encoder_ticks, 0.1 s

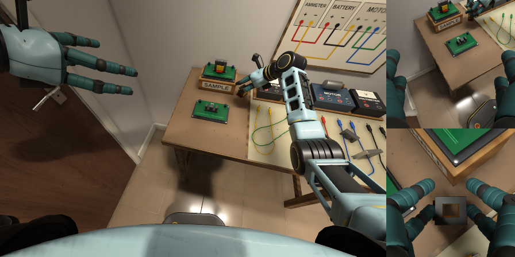R joints 48 15 -10 63 42 -78 53, 690 -211 99, 48 41 -78, 65 -76 0, 35, tips 19 -25 131, 19 25 131, -19 26 131, -19 -26 131. L joints 38 64 9 143 -87 86 -70, 389 180 381, 64 -52 -57, -66 -75 -4, 112, tips 19 66 131, 19 -66 131, -19 -66 131, -19 66 131. Torso joints 708. Base. Camera 125 3 556, 56 2 -83, 3 -100 0
2592,2219,1934,2761,2531,1164,2646,35,19,-25,131,19,25,131,-19,26,131,-19,-26,131,2481,2772,2149,3677,1061,3024,1257,112,19,66,131,19,-66,131,-19,-66,131,-19,66,131,708,0,0,2048

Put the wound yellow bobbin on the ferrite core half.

2608,2206,1918,2808,2580,1076,2593,35,19,-25,132,19,26,131,-19,15,128,-19,-15,128,2480,2771,2151,3677,1061,3024,1257,112,19,66,131,19,-66,131,-19,-66,131,-19,66,131,708,0,0,2048
